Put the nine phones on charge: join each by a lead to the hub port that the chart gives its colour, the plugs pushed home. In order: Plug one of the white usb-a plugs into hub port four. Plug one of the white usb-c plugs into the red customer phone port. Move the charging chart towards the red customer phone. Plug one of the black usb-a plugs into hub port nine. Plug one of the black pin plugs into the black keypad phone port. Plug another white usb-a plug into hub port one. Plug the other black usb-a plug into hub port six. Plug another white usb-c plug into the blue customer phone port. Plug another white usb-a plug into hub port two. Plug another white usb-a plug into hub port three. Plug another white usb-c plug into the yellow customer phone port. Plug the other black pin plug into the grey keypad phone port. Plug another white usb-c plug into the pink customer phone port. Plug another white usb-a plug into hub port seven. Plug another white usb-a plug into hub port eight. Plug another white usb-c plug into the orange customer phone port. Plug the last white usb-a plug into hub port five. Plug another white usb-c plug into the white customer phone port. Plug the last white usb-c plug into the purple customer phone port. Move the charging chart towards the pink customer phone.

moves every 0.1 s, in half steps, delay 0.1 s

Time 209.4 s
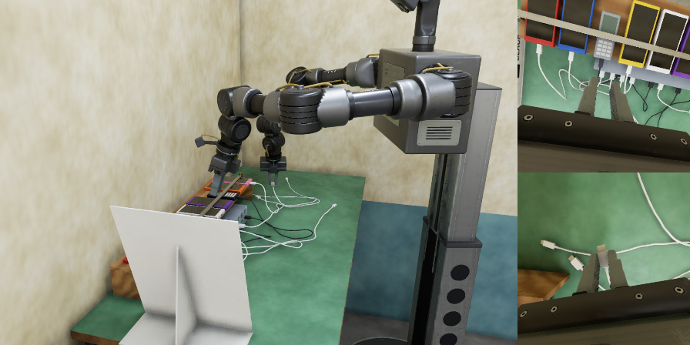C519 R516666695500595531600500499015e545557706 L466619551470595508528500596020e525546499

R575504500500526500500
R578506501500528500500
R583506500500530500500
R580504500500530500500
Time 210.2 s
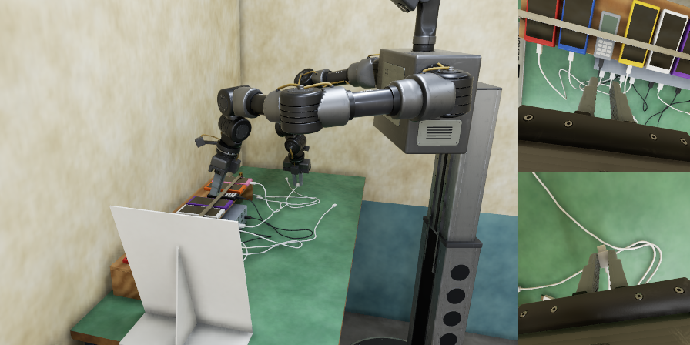C519 R547667695512595528592500460015e556560717 L467619551470595508528500596020e525546499

R569502497500524500500
R567502498500524500500
R564500498499524498500
R566500496499524498500
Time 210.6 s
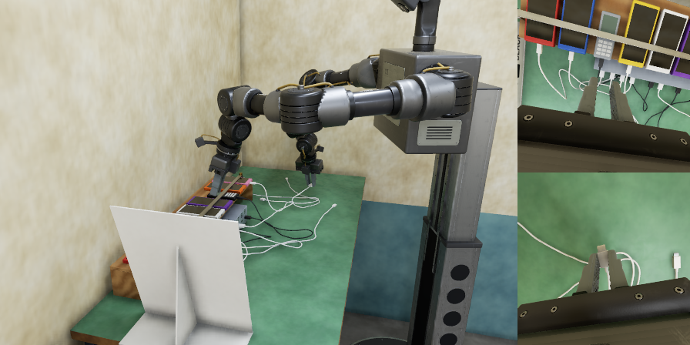C519 R562668695516595526583501445015e562561721 L467619551470595508528500596020e525546499

R566500496500522500500
R566500496500522500500
R566500496500522500500
R563500496499522498500e526502515
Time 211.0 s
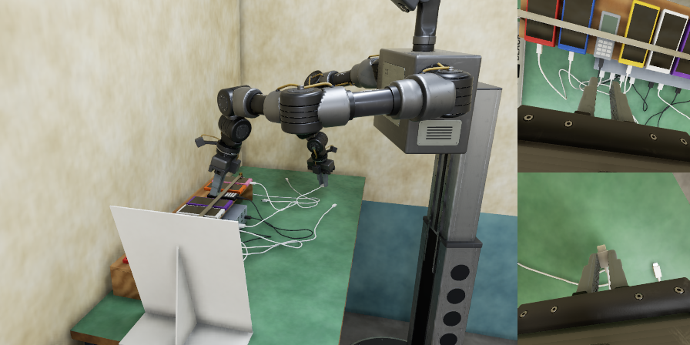C519 R575668694520595522573500432015e568563726 L467619551470595508528500596020e525546499

R562500497499522498500
R553498498500520500500
R534498498
R513500499
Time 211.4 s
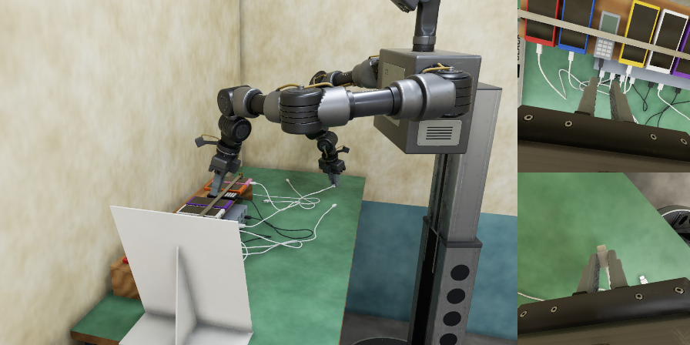C519 R587668694524595519563500422015e573563728 L467619551470595508528500596020e525546499

hold
R500500500
hold
hold
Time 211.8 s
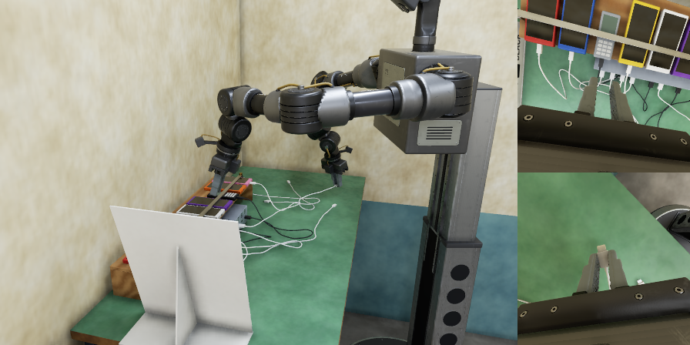C519 R587668694524595519563500422015e573563728 L466619551470595508528500596020e525546499

hold
hold
hold
hold
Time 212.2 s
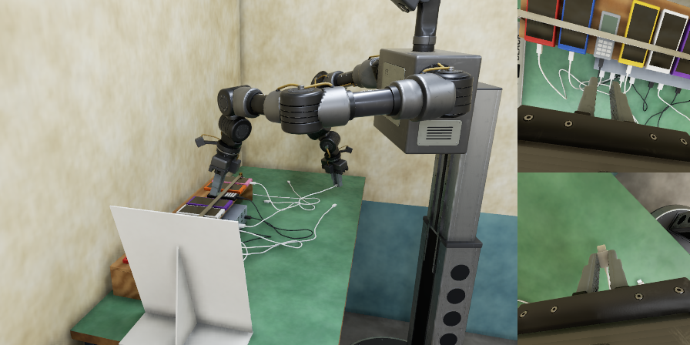C519 R587668694524595519563500422015e573563728 L467619551470595508528501596020e525546499

R490494476500524500500
R477488448500548500500
R467482424500568500500
R460478409499580498500
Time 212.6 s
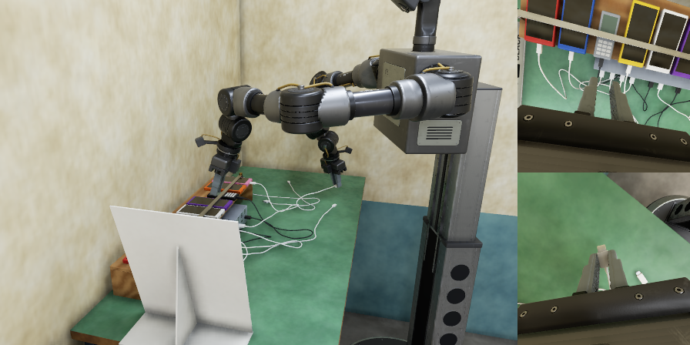C519 R585666687527595513544500410015e569564726 L467619551470595508528501596020e525546499

R457476404499586498500e462494477
R457476404500586500500e466494479
R455478405500586500500e474500481
R452478405500588500500e478502483
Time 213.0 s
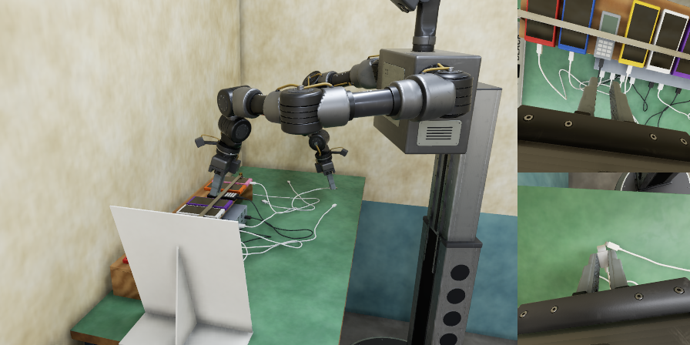C519 R576661668530595496486500401015e562563721 L466619551470595508528501596020e525546499

R443478406499588498500e477502482
R437480407498586501500e475502478
R423482407498586501500
R413486410500584500500
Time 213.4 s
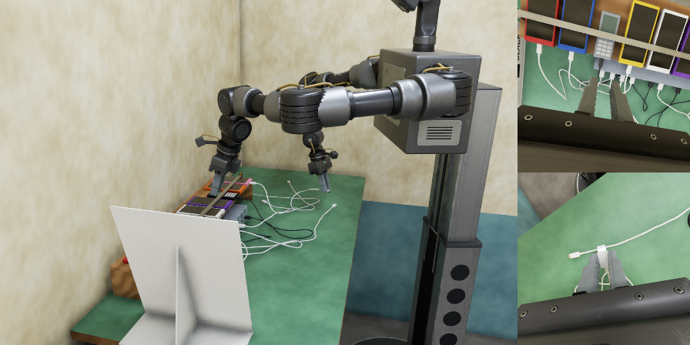C519 R565657648522595479431500428015e556564716 L467619551470595508528501596020e525546499

R400490416500580500500
R390492422500576500500
R383496429498570501500
R382498435498566501500
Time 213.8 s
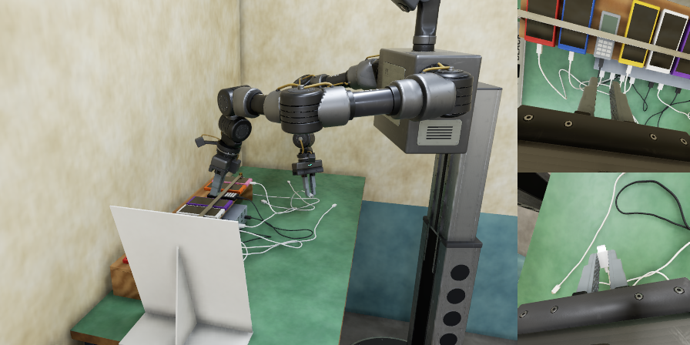C519 R544655631508595470403501475015e548566706 L467619551470595508528501596020e525546499

R382500439498562501500e456506440
R379500439500562500500e453504433
R378498440501564502500e454506427
R381498442501568502500e461510426
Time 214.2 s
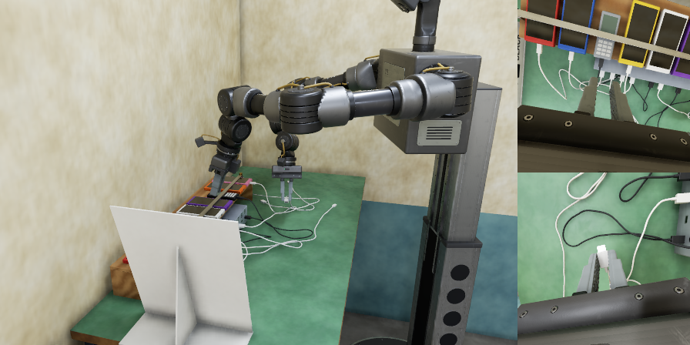C519 R519655618495595469402501519015e539567692 L467619551470595508528501596020e525546499

R388500452499580503500e468516426
R403500466499590503500e475514433
R428500486499596503500
R452500502501598502500
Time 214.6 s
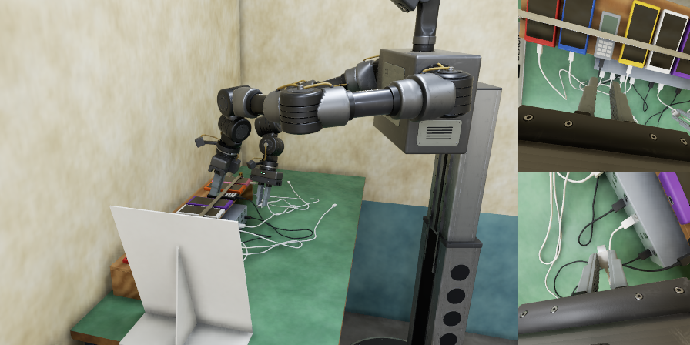C519 R498655608478595477429501570015e533570678 L466619551470595508528500596020e525546499

R475502516501598502500
R489504524501598502500
R494514528501594502500e495520454
R497530525501586502500e496522448
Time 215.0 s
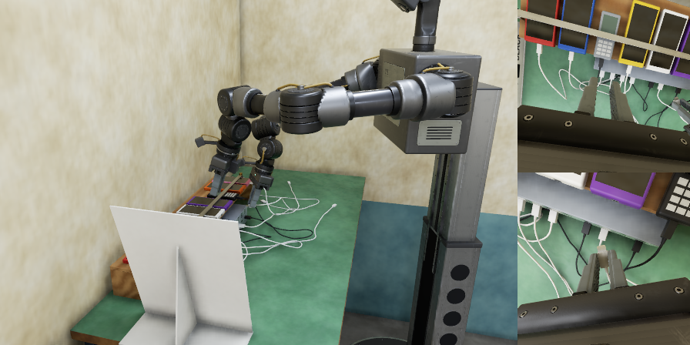C519 R492656611467594496491501600015e532575669 L467619551470595508528501596020e525546499

R498554520503562501500
R500574512502534499500
R500576507500514500500
R499562503
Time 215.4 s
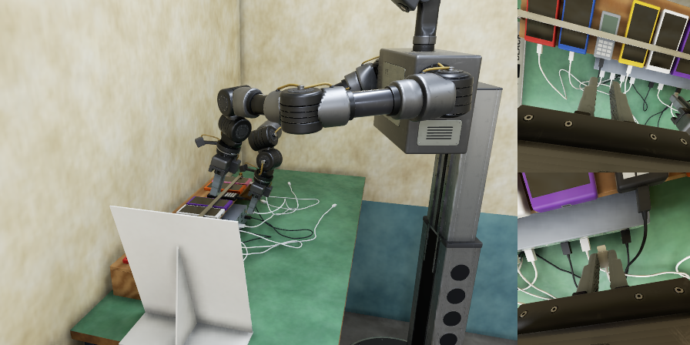C519 R492668615469595510528500596015e534583662 L467619551470595508528500596020e525546499

R499536503
R500514500
hold
R502500499
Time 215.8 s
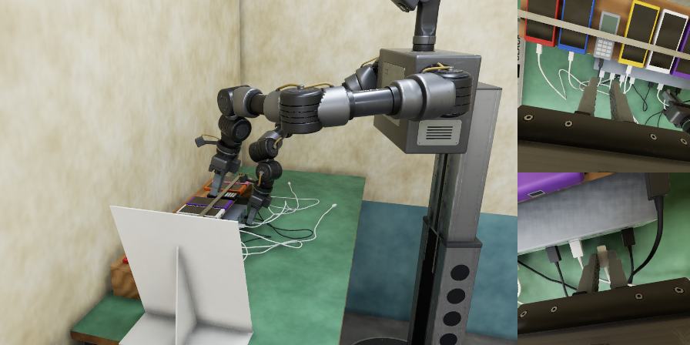C519 R491674615468594509529500596015e535585662 L467619551470595508528501596020e525546499

hold
hold
R496500505
R490500506501502502500
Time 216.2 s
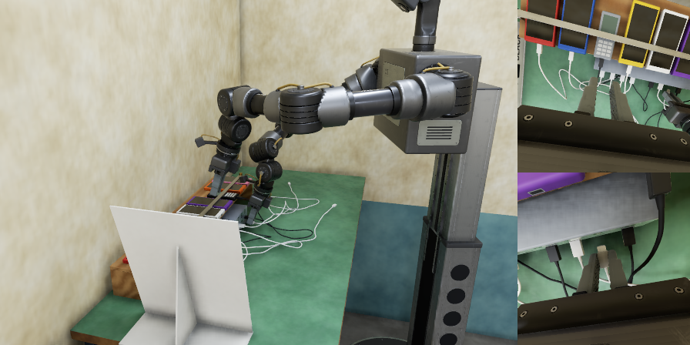C519 R491674615468594509529500596015e535585662 L467619551470595508528500596020e525546499

R486500508
R487500506
R486498504
R486498504
